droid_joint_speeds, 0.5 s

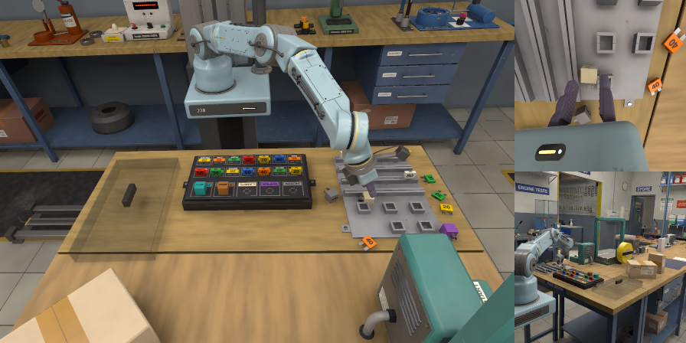R joints -36 73 -17 41 24 68 72, 680 445 923, 4 42 -91, 98 17 13, 33. Torso joints 585. Base. Camera 1229 185 1485, -75 -3 -66, 1 100 -5

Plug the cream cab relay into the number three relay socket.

[-0.02, 0.03, -0.07, -0.02, 0.08, 0.02, 0.46, 0.54, 0.000, 0.000, 0.000, 0.000]
